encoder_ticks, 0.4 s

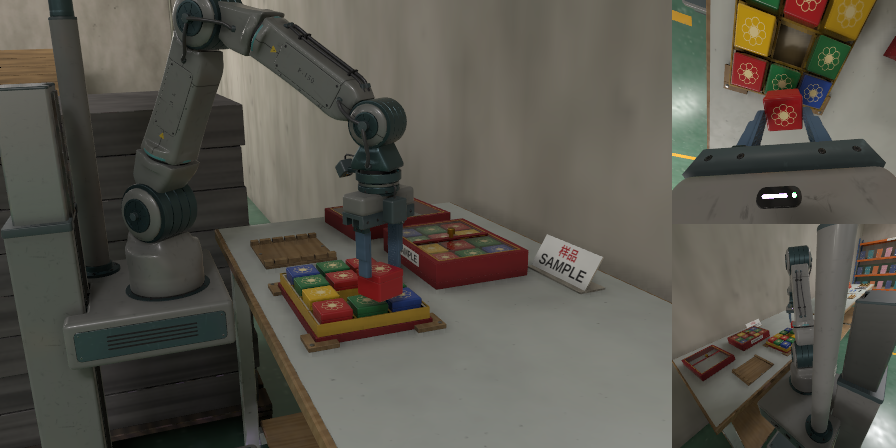R joints 48 20 -1 104 0 56 19, 374 -363 117, 0 0 -100, 93 37 0, 53. Torso joints 409. Base. Camera 21 -1240 453, 29 92 -27, 95 -31 -3
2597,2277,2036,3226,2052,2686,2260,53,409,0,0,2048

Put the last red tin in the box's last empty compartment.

2514,2191,2012,3351,2055,2647,2513,47,409,0,0,2048
